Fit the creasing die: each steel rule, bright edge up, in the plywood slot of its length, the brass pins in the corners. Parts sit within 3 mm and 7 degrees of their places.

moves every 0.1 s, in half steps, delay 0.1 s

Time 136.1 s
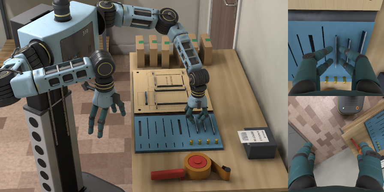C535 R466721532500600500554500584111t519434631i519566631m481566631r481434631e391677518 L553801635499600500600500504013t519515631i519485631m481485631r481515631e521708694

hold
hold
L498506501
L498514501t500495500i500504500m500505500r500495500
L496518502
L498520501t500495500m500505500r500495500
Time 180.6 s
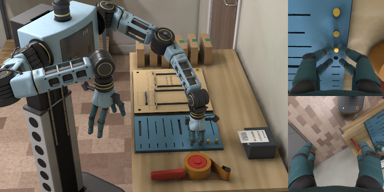C535 R466721532500600500554500584111t519434631i519566631m481566631r481434631e391677518 L550804603500600500503500400017t519517631i519484631m481485631r481516631e515717664

Lm500506500r500495500
Lm500506500r500495500
Lm500506500r500495500
Lr500495500
Lt500497499i500506498m500504498r500496498
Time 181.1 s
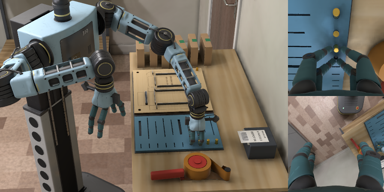C535 R466721532500600500554500584111t519434631i519566631m481566631r481434631e391677518 L550804603500600500503500400017t519518631i519484631m481493631r481508631e515717664

Lt500493498i500511496m500509495r500491495
Lt500496500i500505500m500502499r500497499
Lt500499501i500500501r500497500
Lt500499500i500502499m500505498r500495498
Lt500495498i500509496m500511495r500489495
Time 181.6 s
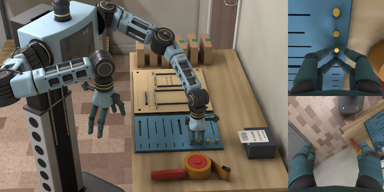C535 R466721532500600500554500584111t519434631i519566631m481566631r481434631e391677518 L550804603500600500503500400010t519514631i519488631m481494631r481507631e515717664

Lt500493496i500513493m500516492r500485492
Li500512495r500486493
Lt500492497i500513495m500516492r500485493
Li500512495
hold
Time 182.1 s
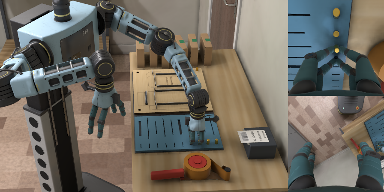C535 R466721532500600500554500584111t519434631i519566631m481566631r481434631e391677518 L550804603500600500503500400007t519513630i519490630m481495631r481506631e515717664

L497494504
L497488504
L499478503
L499468503
L501456515
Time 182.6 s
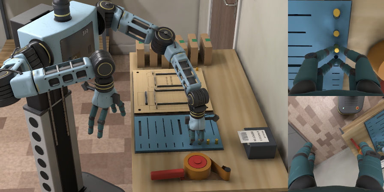C535 R466721532500600500554500584111t519434631i519566631m481566631r481434631e391677518 L550803603500600500503500400007t519513630i519490630m481495631r481506631e516716665

L506448537
L514450570
L520466600
L525480622
L529492634
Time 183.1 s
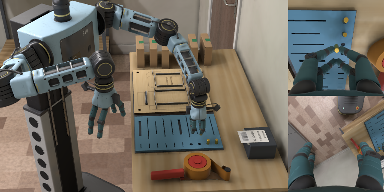C535 R466721532500600501554500584111t519434631i519566631m481566631r481434631e391677518 L551795609501600500503500400007t519513630i519490630m481495631r481506631e520711676

L530496635
L530498635
L529498634
L527498635
L527500635
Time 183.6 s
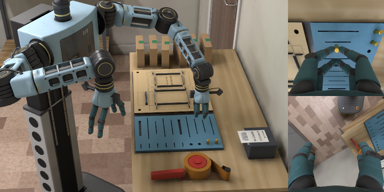C535 R466721532500600500554500584111t519434631i519566631m481566631r481434631e391677518 L558793638500600500503500400007t519513630i519490630m481495631r481506631e520708698

L528502632
L525508618
L520516595
L514522565
L505526536e500502500
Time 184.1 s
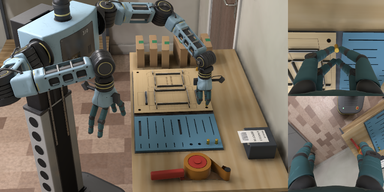C535 R466720532500600500554500584111t519434631i519566631m481566631r481434631e391677518 L564794661500600500503500400007t519513630i519490630m481495631r481506631e515706713

L502524517
L500520504
L498514501
hold
hold
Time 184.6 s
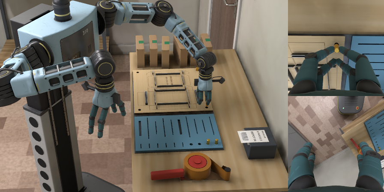C535 R466721532500600500554500584111t519434631i519566631m481566631r481434631e391677518 L565799667500600500503500400007t519513630i519490630m481495631r481506631e515707713

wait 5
L497498499
L496498497
hold
hold
hold
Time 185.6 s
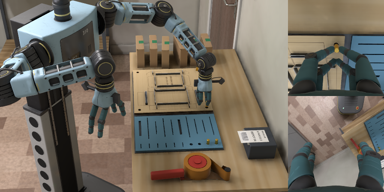C535 R466721532500600500554500584111t519434631i519566631m481566631r481434631e391677518 L565800667500600500503500400007t519513630i519490630m481495631r481506631e515707713

hold
L498502501
L501506502
L501508502
L500510500
L498512501
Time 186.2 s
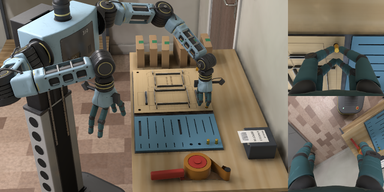C535 R466721532500600500554500584111t519434631i519566631m481566631r481434631e391677518 L565801667500600500503500400007t519513630i519490630m481495631r481506631e515708712

L498512501
hold
hold
hold
hold
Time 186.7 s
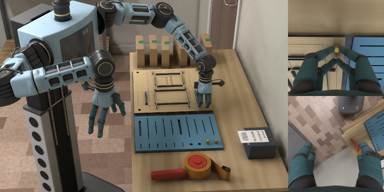C535 R466721532500600500554500584111t519434631i519566631m481566631r481434631e391677518 L565803667500600500503500400007t519513630i519490630m481495631r481506631e516709711

L497504499t500494498i500509496m500512494r500489494
L497510499t500498499i500503499m500504498r500496498
Lt500501500i500499500m500499500r500501500
L498502501t500503500i500497500m500497500r500503500
L498488501t500505500i500495500m500495500r500505500
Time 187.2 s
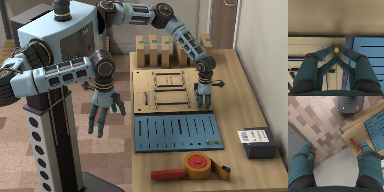C535 R466721532500600500554500584111t519434631i519566631m481566631r481434631e391677518 L565804667500600500503500400010t519514630i519488630m481493631r481507631e516709711

L498474501t500508501i500493501m500488500r500511500
L498460501t500504501
L498448501t500500501
L496444502t500498500
L497444499t500499500
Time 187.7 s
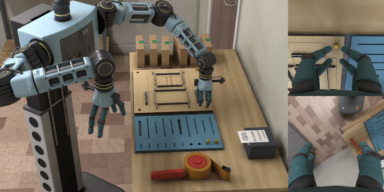C535 R466721532500600500554500584111t519434631i519566631m481566631r481434631e391677518 L565798667500600500503500400022t519520631i519481631m481482631r481518631e515707713

L498452501
L498460501
L498474501
L498484501
hold
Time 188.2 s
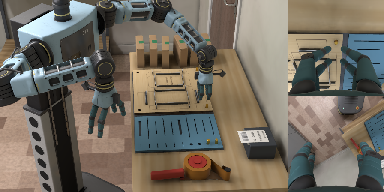C535 R466721532500600500554500584111t519434631i519566631m481566631r481434631e391677518 L565790667500600500503500400022t519519631i519481631m481481631r481519631e514704716

hold
hold
B500499500
B504493502
B510482507
B517469512
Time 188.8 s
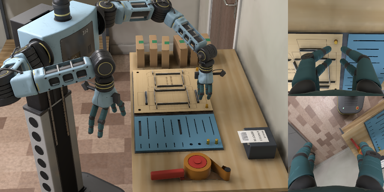C535 R466720532500600500554500584111t519434631i519566631m481566631r481434631e391677517 L565789667500600500503500400022t519519631i519481631m481481631r481519631e514704715

B523459515
B527452517
B529448519
B529448519
B527453518
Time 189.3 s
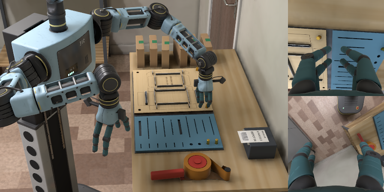C535 R471721508500600501549500587111t519434631i519566631m481566631r481434631e397677491 L562789649500600500509500400022t519519631i519481631m481481631r481519631e509704696

B522460515
L498500505 B516470511
B510483507
hold
hold
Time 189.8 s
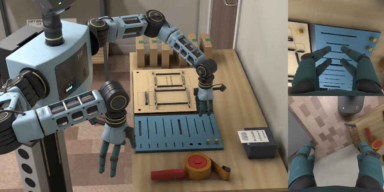C535 R477721489500600501544499590111t519434631i519566631m481566631r481434631e404677469 L561789635500600501514501401022t519519631i519481631m481481631r481519631e505703679

hold
hold
hold
hold
hold
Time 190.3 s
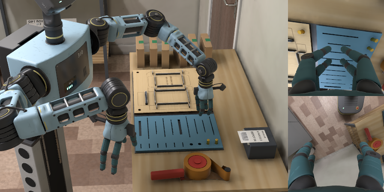C535 R477720491500600500544500590111t519434631i519566631m481566631r481434631e404677469 L561789637500600500514500401022t519519631i519481631m481481631r481519631e505704679

hold
hold
L498496483500488500500
L498496462500474500500
L498496445500460500500
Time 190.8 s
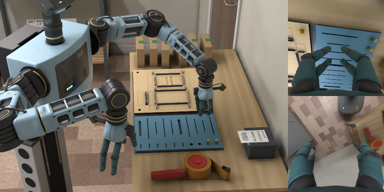C535 R477720491500600500544500590111t519434631i519566631m481566631r481434631e404677469 L561789636500600500516500401022t519519631i519481631m481481631r481519631e505704679

L499496437500454500500
L497498434500450500500
L498498431500450500500
L498498431499450498500
L498498431499450498500
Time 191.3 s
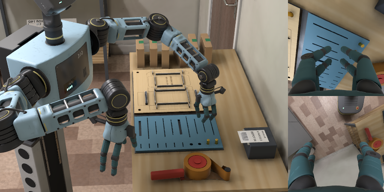C535 R477721491500600500544500590111t519434631i519566631m481566631r481434631e404677469 L561789624500600500545500411022t519519631i519481631m481481631r481519631e509705672

L498498431499448498500
L498500431500448500500
L498504431500448500500
L498512431500450500500
L497526438500454500500
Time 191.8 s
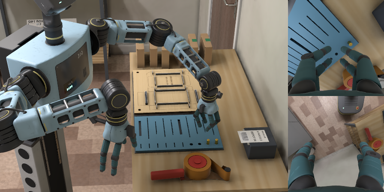C535 R477721491500600500544500590111t519434631i519566631m481566631r481434631e404677469 L561789609500600500573500432022t519519631i519481631m481481631r481519631e513707663

L497538447499462498500
L498542465499474498500
L497538481
L497528495
L498520501
